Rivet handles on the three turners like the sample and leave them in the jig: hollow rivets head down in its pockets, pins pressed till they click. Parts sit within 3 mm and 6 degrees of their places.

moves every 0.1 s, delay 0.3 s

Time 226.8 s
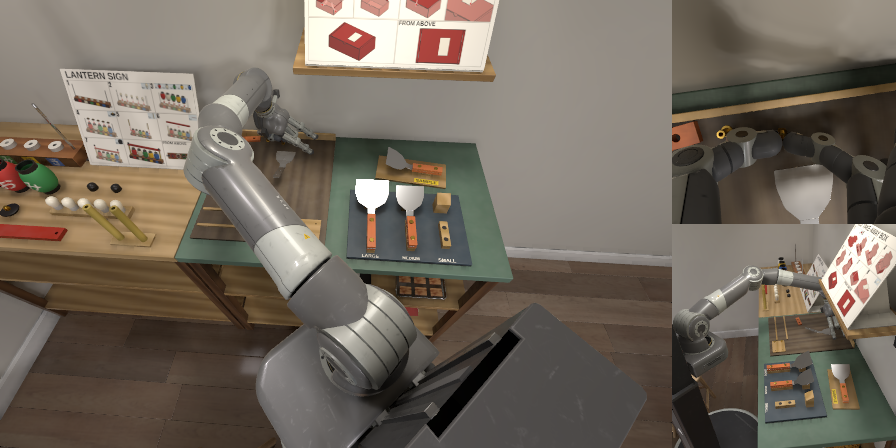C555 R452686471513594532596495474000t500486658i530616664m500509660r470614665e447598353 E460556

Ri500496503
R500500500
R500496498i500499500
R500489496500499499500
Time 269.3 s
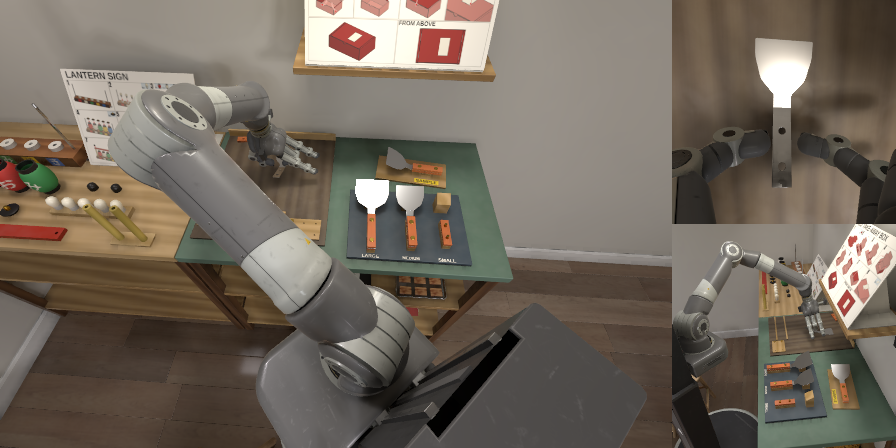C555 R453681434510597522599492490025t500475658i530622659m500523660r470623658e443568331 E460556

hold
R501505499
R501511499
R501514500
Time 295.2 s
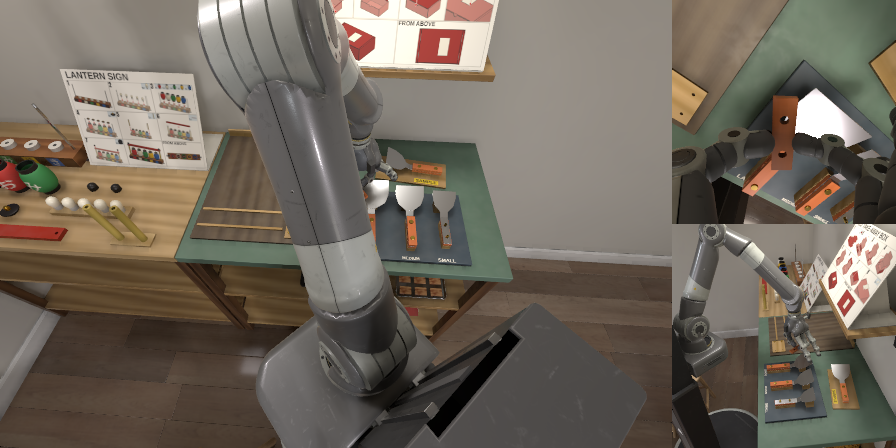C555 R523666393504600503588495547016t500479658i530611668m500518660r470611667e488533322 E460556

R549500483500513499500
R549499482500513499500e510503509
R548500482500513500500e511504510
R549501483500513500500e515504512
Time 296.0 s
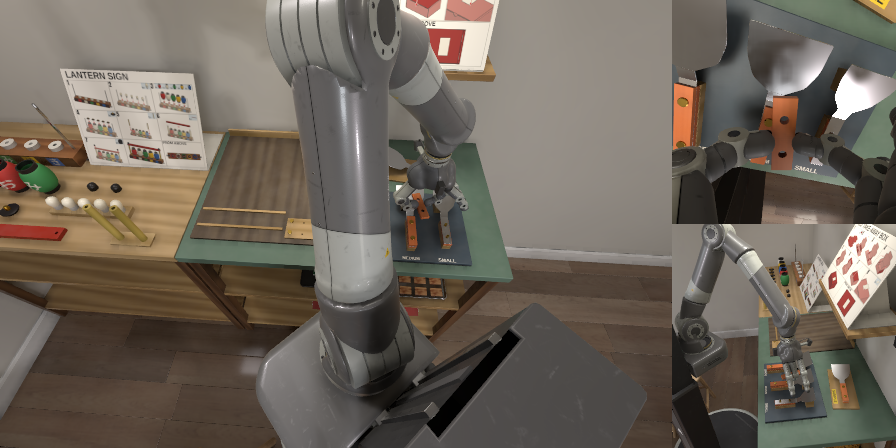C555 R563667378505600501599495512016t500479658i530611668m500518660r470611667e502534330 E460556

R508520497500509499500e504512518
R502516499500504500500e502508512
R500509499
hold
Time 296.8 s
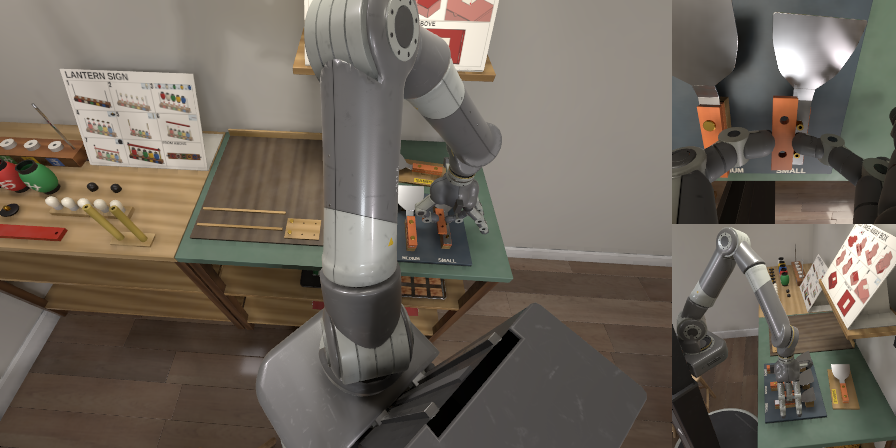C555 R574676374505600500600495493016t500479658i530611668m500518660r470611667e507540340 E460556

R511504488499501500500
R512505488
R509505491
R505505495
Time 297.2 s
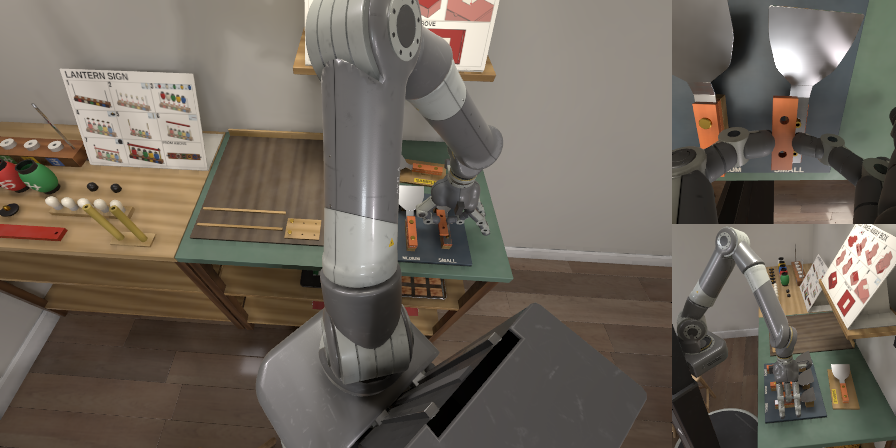C555 R576677372505600499600495492016t500479658i530611668m500518660r470611667e508540340 E460556

R501504498
R500503500
R500503500
hold
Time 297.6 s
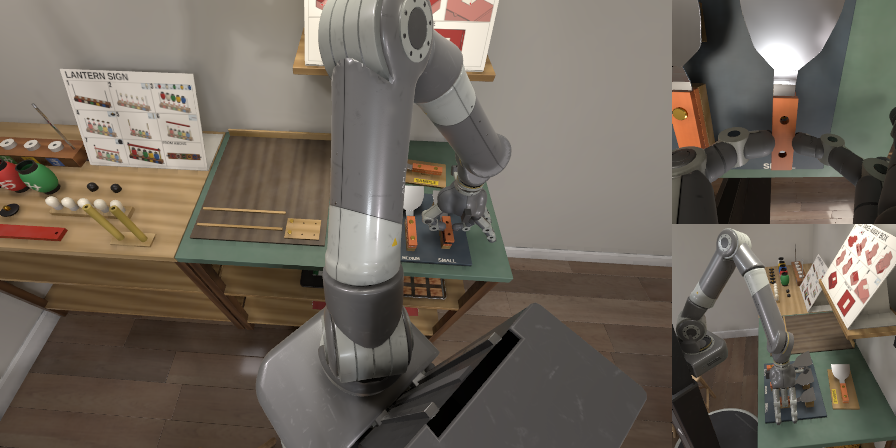C555 R579679369505600499600495492016t500479658i530611668m500518660r470611667e511541341 E460556

R500501500
hold
hold
hold
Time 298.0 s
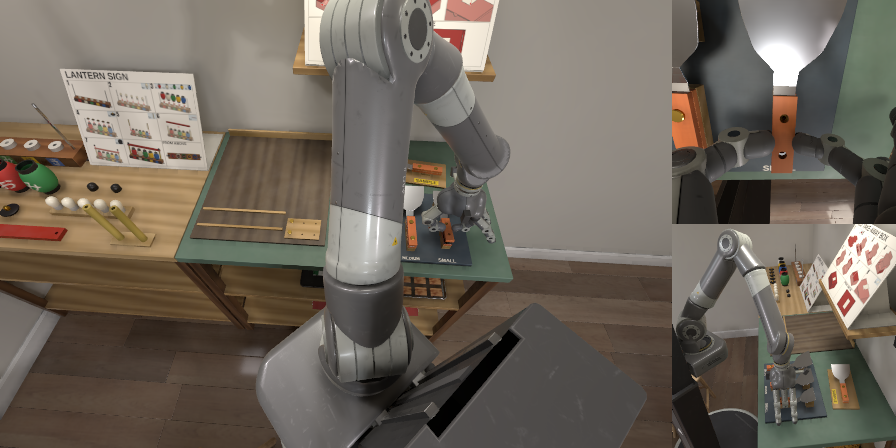C555 R579680369505600499600494492016t500479658i530611668m500518660r470611667e511541341 E460556

hold
R500496500
R500492500
R500494500
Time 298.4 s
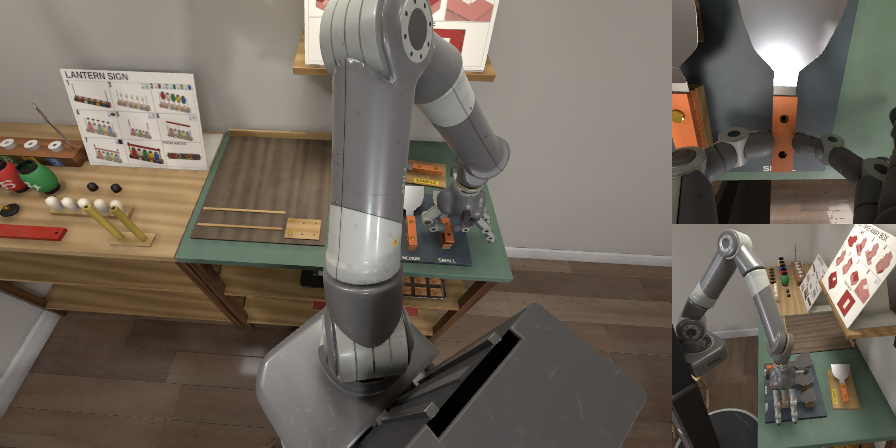C555 R579680369505600499600494492016t500479658i530611668m500518660r470611667e511541341 E460556

R500498500t500501500m500496498
hold
hold
R500501499506500501500
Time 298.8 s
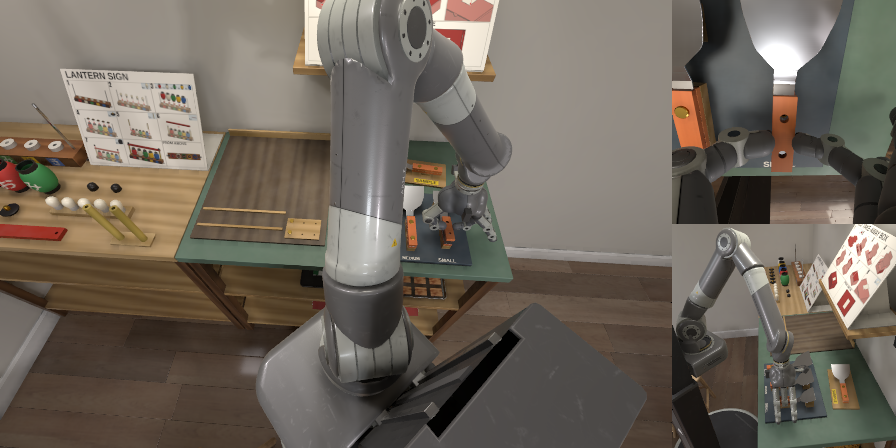C555 R579678369506600499600494492016t500479658i530611668m500518660r470611667e510540340 E460556

R500502499511500502500
R501500497508500502500
hold
R499501501
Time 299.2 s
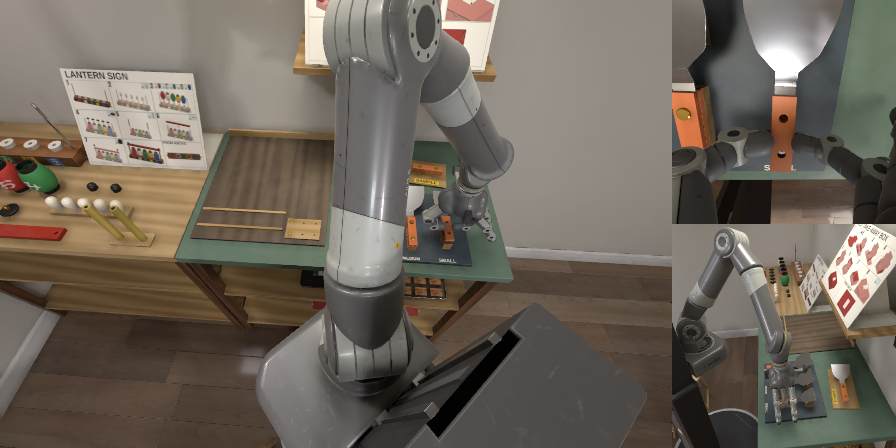C555 R579679369504600507600496492015t500478658i530611668m500517660r470611667e514538336 E460556

R500503500
R501503500
R500503500
hold
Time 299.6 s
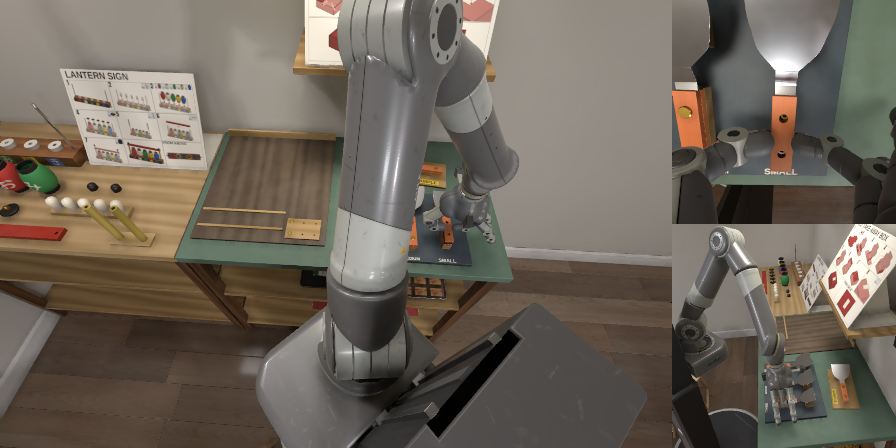C555 R579679369503600509600498492015t500478658i530611668m500517660r470611667e516537335 E460556

hold
hold
R500503500
R500505500
R500504500
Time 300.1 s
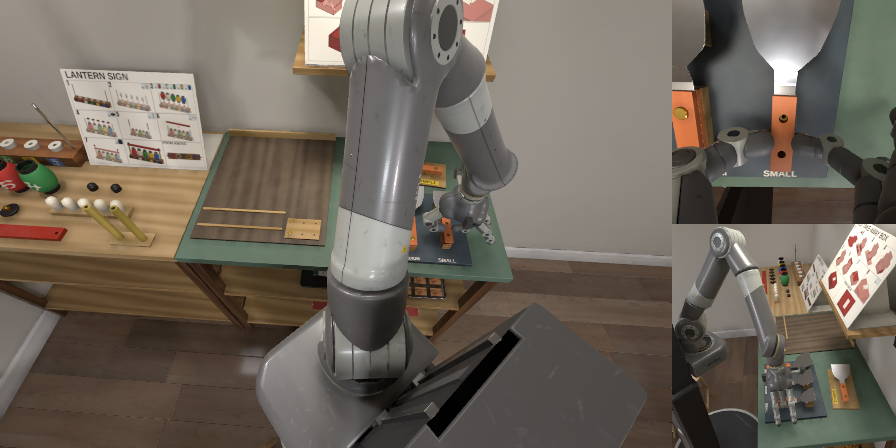C555 R579680369503600509600498492015t500478658i530611668m500517660r470611667e516537336 E460556

Rm500498499
Rt500501500m500499500
Rt500499500m500501500
Rt500497500m500502500
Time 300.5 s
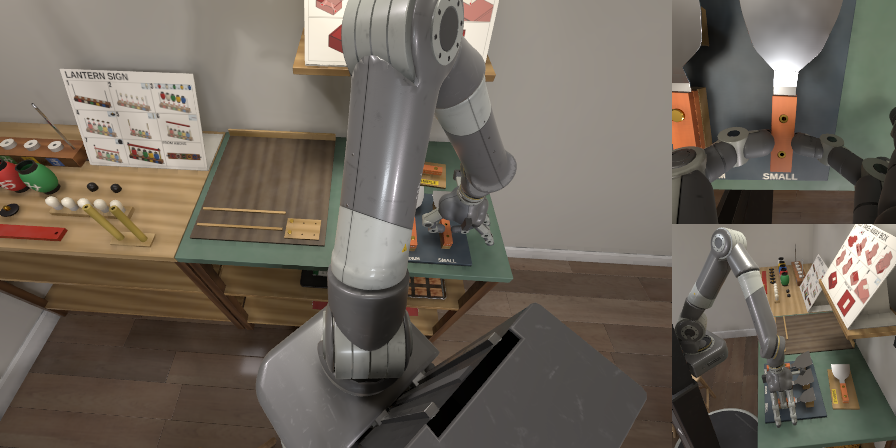C555 R579681369503600509600498492015t500478658i530611668m500517660r470611667e517538337 E460556

Rt500496500m500504500
Ri500504497m500504500r500504497
Ri500509494r500508494
Ri500510492m500502500r500510492
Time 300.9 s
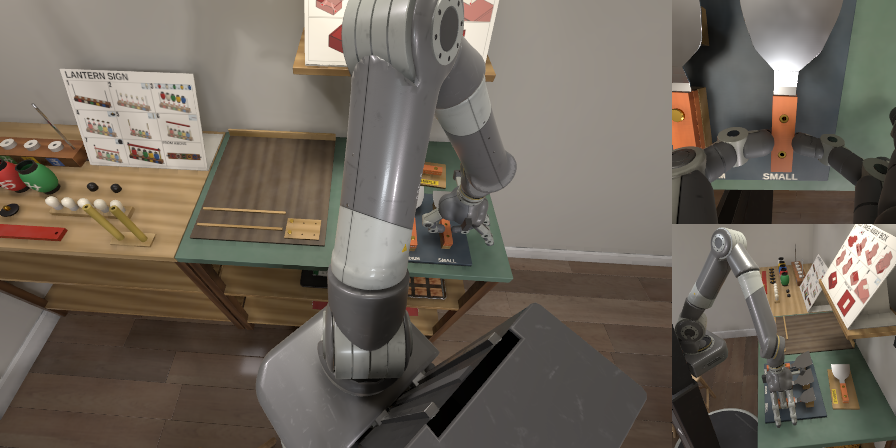C555 R579681369503600509600498492018t500477658i530611668m500518660r470611667e517538337 E460556

Ri500508493r500509493
Ri500504496r500506495
Ri500508493r500504497
Rt500501500
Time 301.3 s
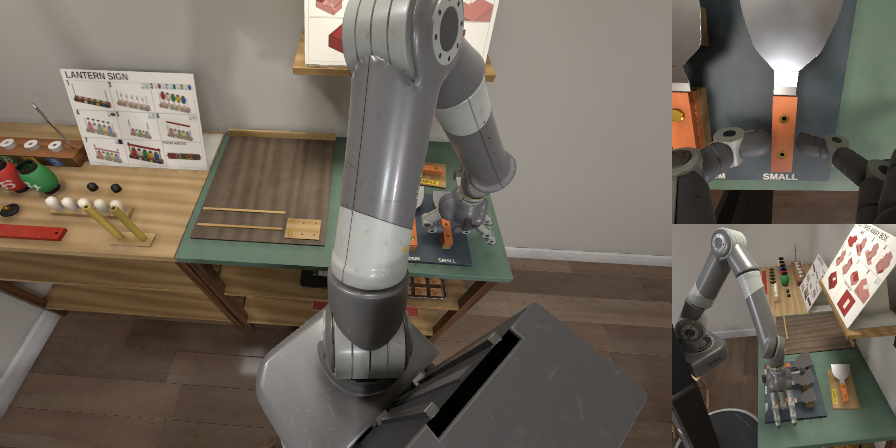C555 R579681369503600509600498492024t500475658i530618662m500522660r470620660e517538337 E460556

Ri500505496
R500498500t500505500m500496500
R500492500t500505500m500495500
R497486500t500505500
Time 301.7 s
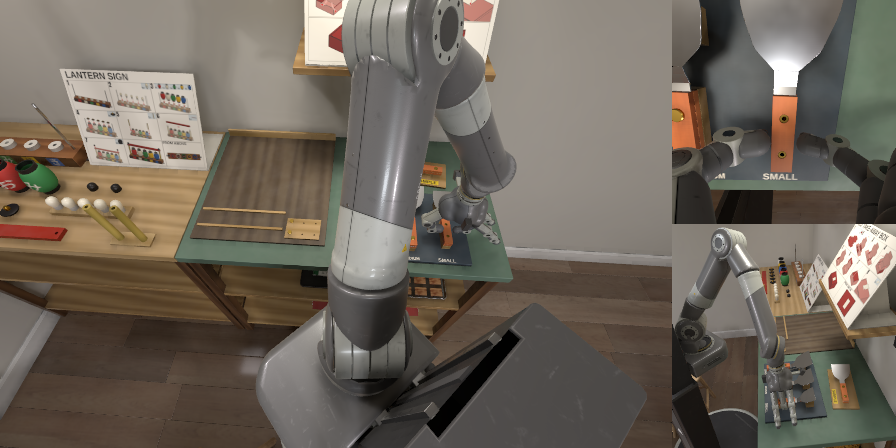C555 R579681369503600509600498492024t500475658i530624657m500522660r470625657e517538337 E460556

R482486502t500501499i500499501m500498499r500498502
R467490504499500500500t500501500i500501499m500499500r500501500
R454495505498500500500t500500499i500499500m500498499r500499501
R448499506t500501500i500500499m500499500r500501499
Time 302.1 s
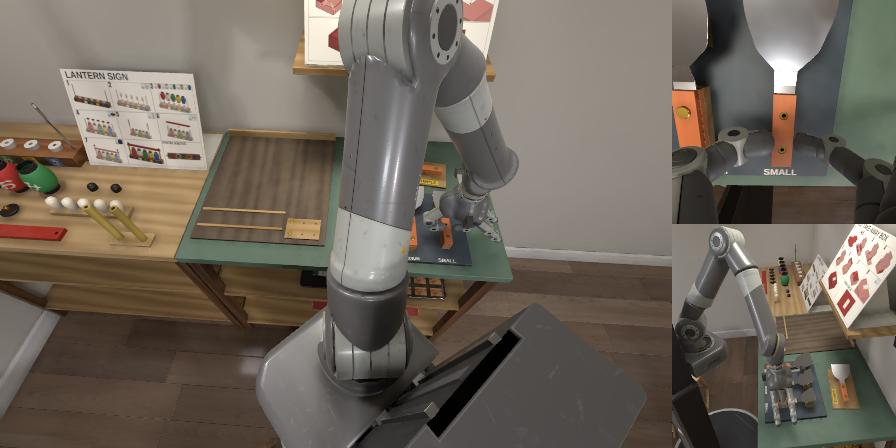C555 R576676369503599510600498491015t500480658i530624657m500518660r470624657e513535333 E460556

R447500506t500501499i500500499m500498499r500499501
R447500506498500501500t500499500i500504496m500501500r500502498
R446500506t500501500i500505496m500501501
R447500506i500508493m500501501
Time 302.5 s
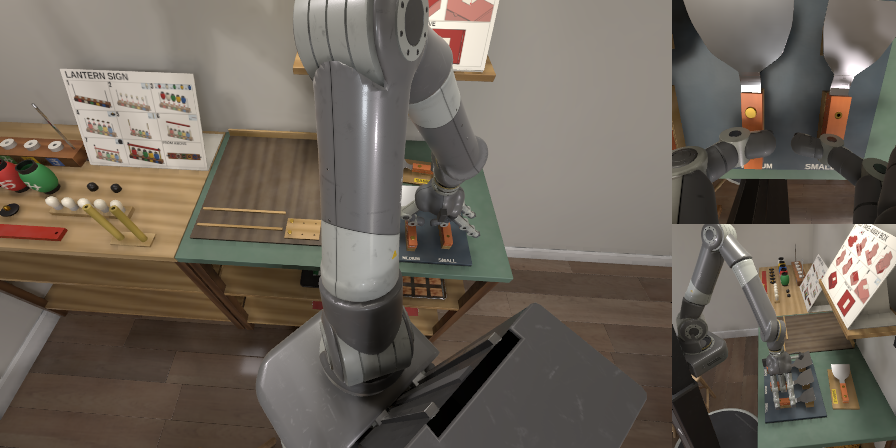C555 R554675372504600508600497491013t500480658i530619662m500517659r470623659e501532326 E460556

R447500505499499501500i500505496r500503497
R447500506498499501500i500503497r500503497
R447500507
R446500506499500501500
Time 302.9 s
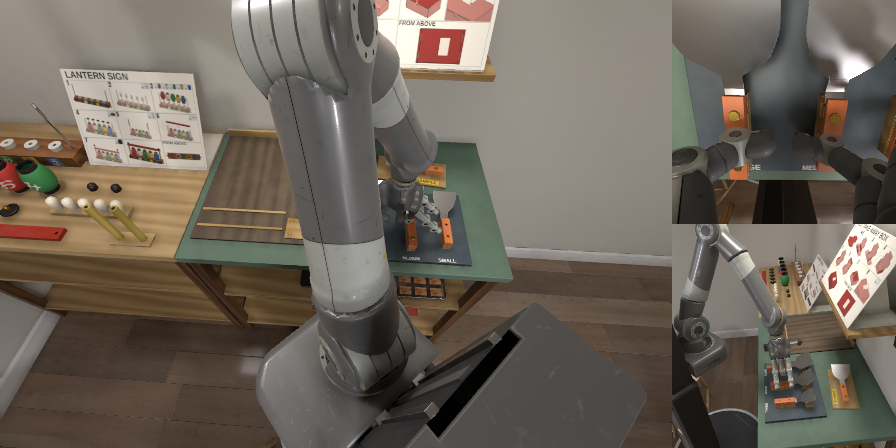C555 R534675374503600506600498491013t500481658i530623658m500517660r470622659e490531319 E460556

R447500505499500501500
R447500506498500501500
R447500507
R447500506499499501500
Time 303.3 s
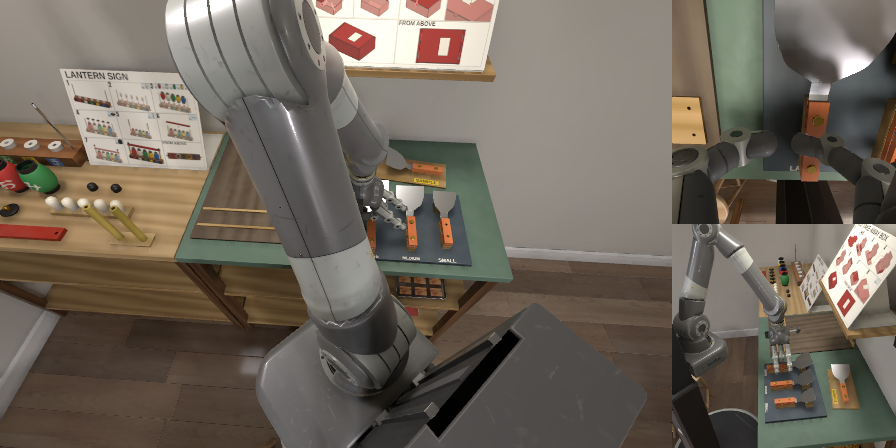C555 R510675377503600504600498492013t500481657i530625657m500517660r470622659e479532315 E460556

R447500506499499501500
R448501506
R453506505499500501500
R461511504499500502500
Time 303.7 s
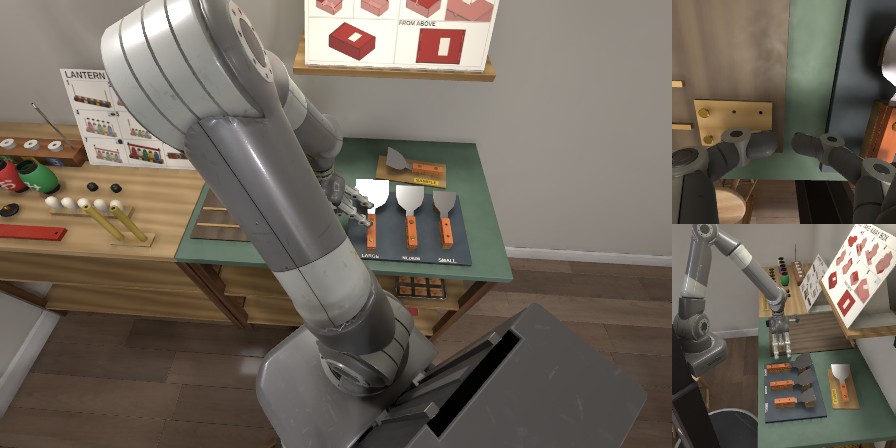C555 R486675380502600502600498492013t500481657i530625657m500517660r470622659e468536311 E460556

R478514503
R494513501499500501500
R501508500
hold
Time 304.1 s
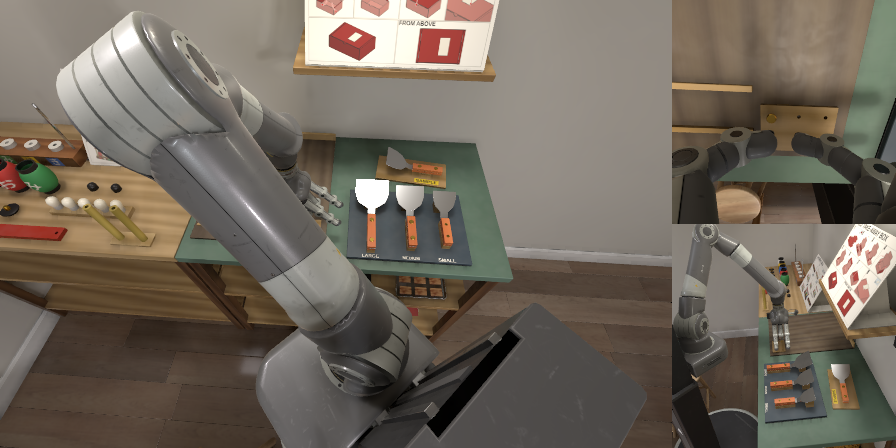C555 R467679382501600500600499492013t500481658i530625657m500517660r470622659e459541311 E460556

hold
hold
R500506500
R500513500
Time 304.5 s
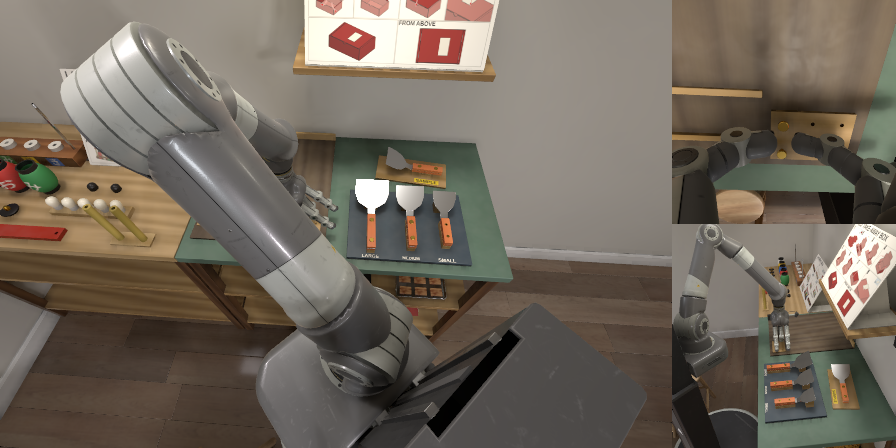C555 R467682382501600500600499492013t500481658i530625657m500517660r470622659e459542313 E460556

R500514500
R501511500501500500500
R501506500
hold
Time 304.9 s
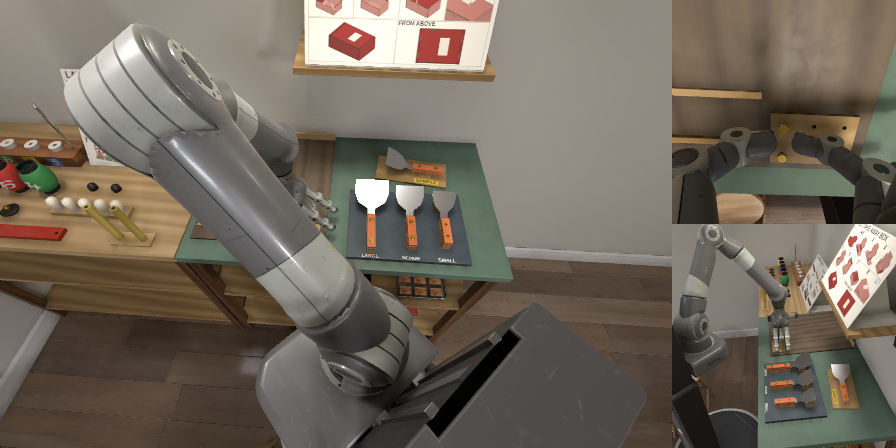C555 R467685382501600499600499492013t500481658i530625657m500517660r470622659e457544316 E460556

hold
Rt500504500m500496500r500503497
Rm500495500
Rt500504500m500495500
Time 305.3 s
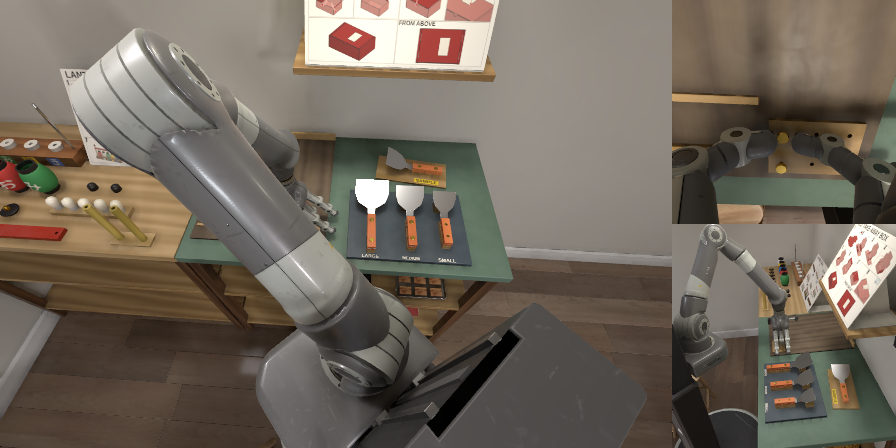C555 R467687382501600500600499492013t500481658i530625657m500517660r470622659e457545316 E460556

Rt500504500m500495500r500503497
Rt500499500m500499500
Rt500500499i500497503m500497498r500502498
Ri500493506r500499500
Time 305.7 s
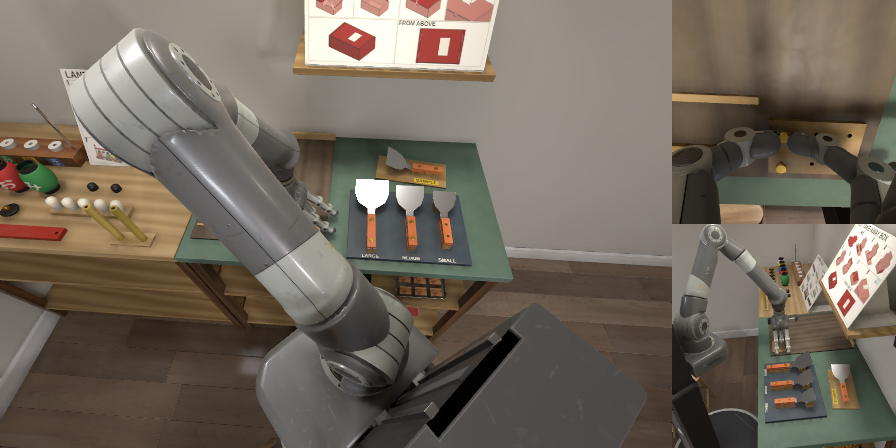C555 R467687382501600500600499492005t500485658i530625657m500513660r470621660e457545316 E460556

Rt500502499i500493506r500498502
Rr500498501
Ri500495504
Ri500495504r500501499
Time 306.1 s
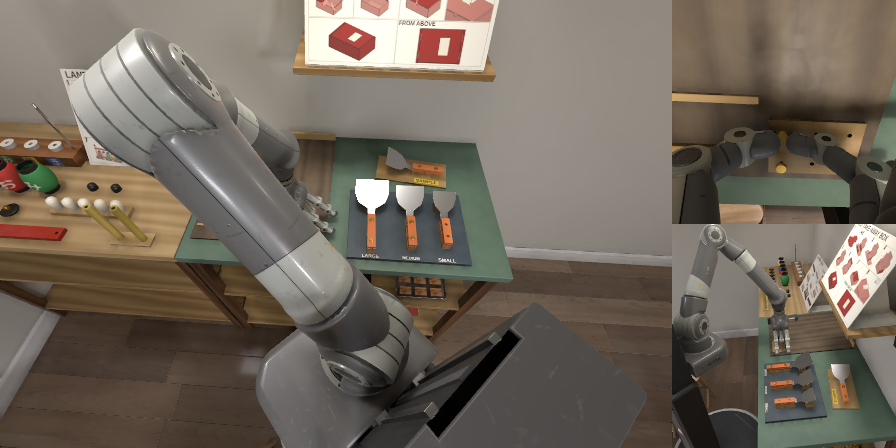C555 R467687382501600500600499492005t500484657i530619662m500512660r470617664e457545316 E460556

R500499500
R500493500
R500484500
R502473500
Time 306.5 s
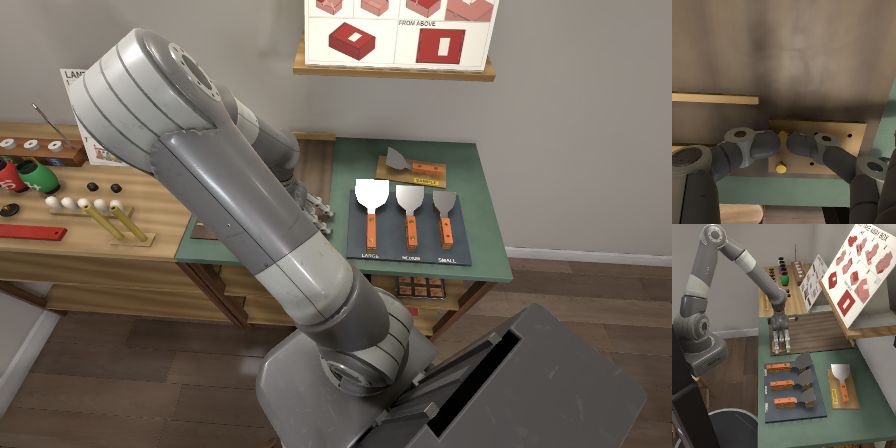C555 R467687382501600500600499492004t500485657i530614666m500512660r470613667e457545316 E460556

R507466499e512485481
R523471496
R540481493
R550491493
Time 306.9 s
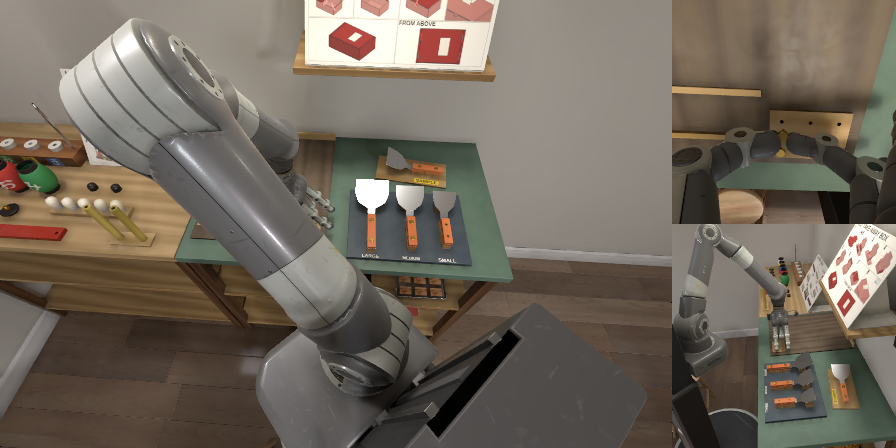C555 R470675382501600501600499493004t500485657i530613666m500512660r470614666e461539310 E460556

R552497493
R552500492
R552500492
R552500492
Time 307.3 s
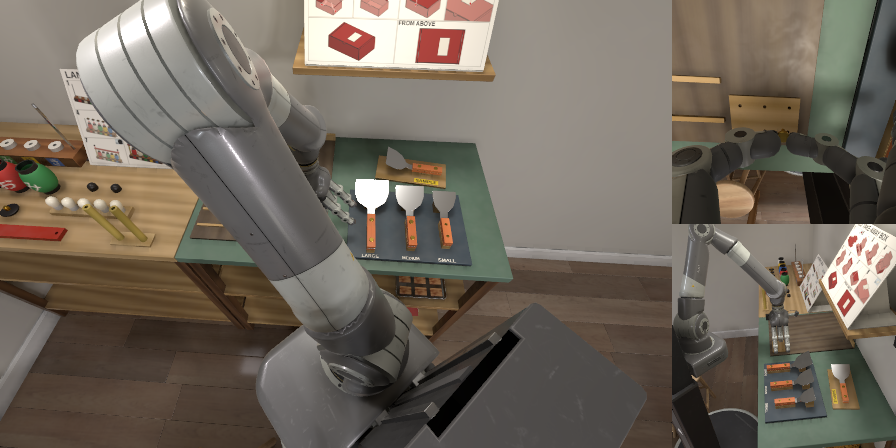C555 R488671379500600501600500492004t500485657i530613666m500512660r470614666e472533309 E460556

R552500492
R552500491
R552500492
R552500492
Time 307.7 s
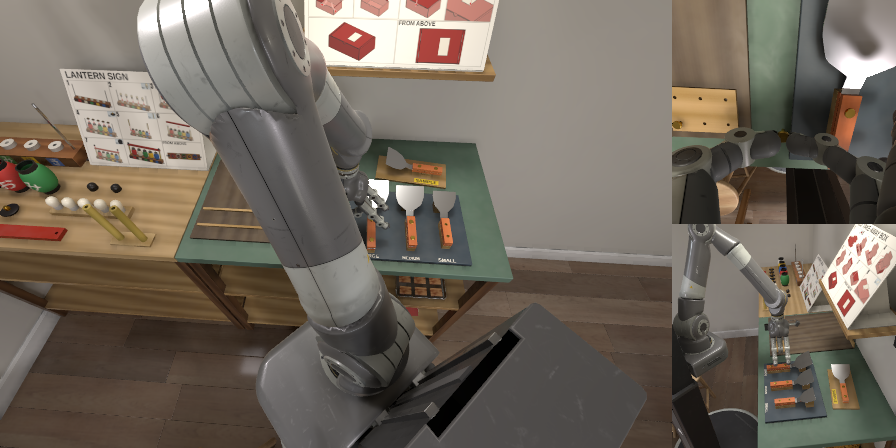C555 R511671375500600501600500493004t500485657i530613666m500512660r470614666e482530313 E460556

R552500492
R552500492
R552500492
R552500492
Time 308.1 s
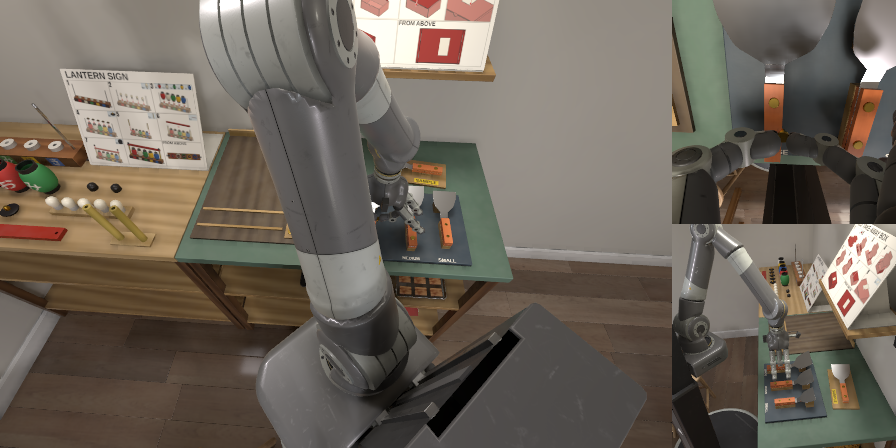C555 R537671371500600500600500492004t500485657i530613666m500512660r470614666e492530318 E460556

R552500492
R552500492
R550501492
R544504493
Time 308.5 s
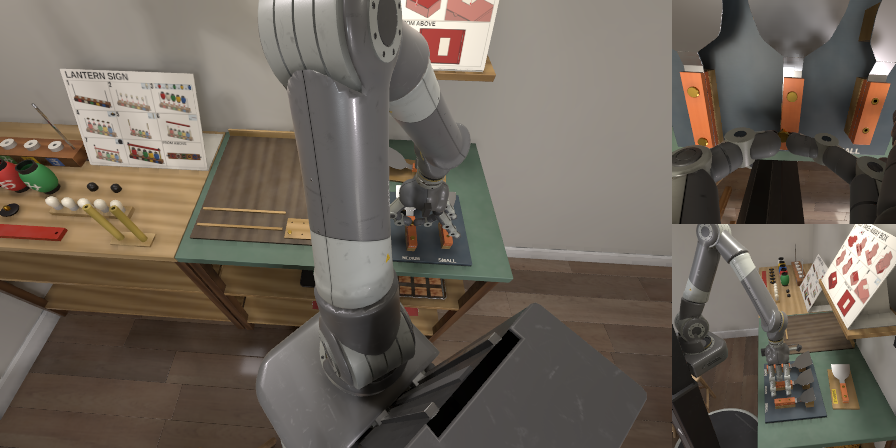C555 R558671367500600500600500493004t500485657i530613666m500512660r470614666e501532326 E460556

R535507495
R520510497
R506511499
R500507500
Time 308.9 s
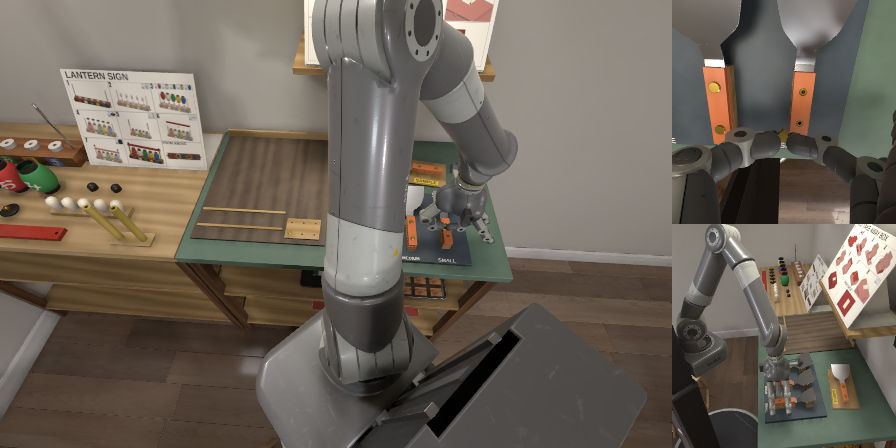C555 R578674364500600500600500492004t500485657i530613666m500512660r470614666e512536334 E460556

hold
hold
hold
hold
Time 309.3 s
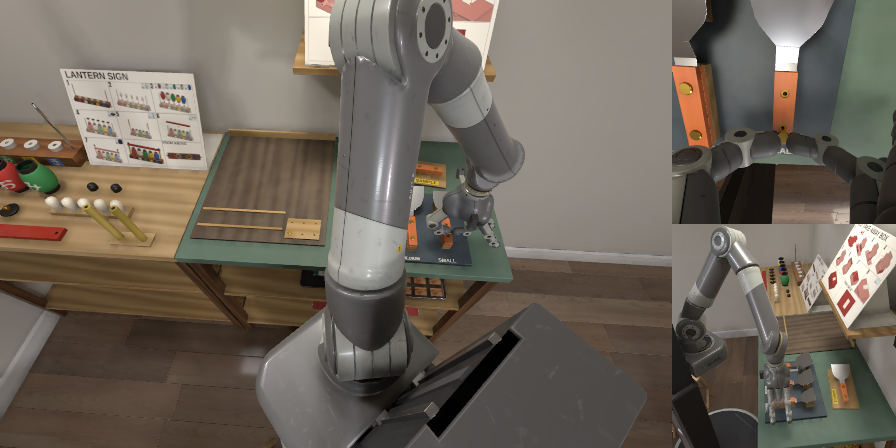C555 R579676364501600500600499492004t500485657i530613666m500512660r470614666e513538336 E460556

R499501500
R500502500
R500503500
R500503500
R500503500
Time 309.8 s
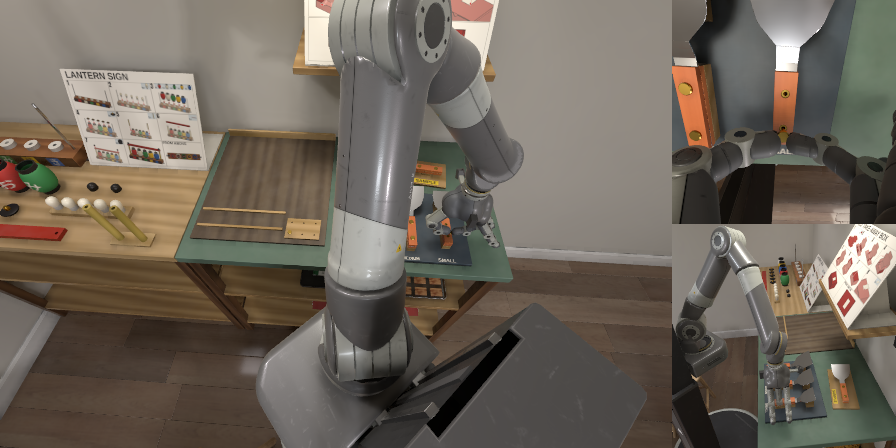C555 R578677364501600500600499492004t500485657i530613666m500512660r470614666e513538336 E460556

R500503500
hold
hold
R500502500i500501499m500497499
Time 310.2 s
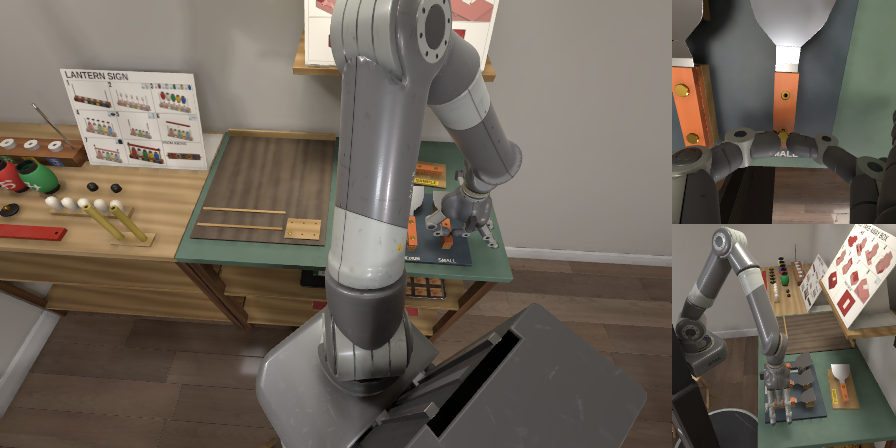C555 R578678364501600500600499492004t500485657i530613666m500512660r470614666e514538337 E460556

R500504500t500503499m500496499
R500506500
R500506500i500499501
Ri500498501
Rt500502499m500497499r500503498
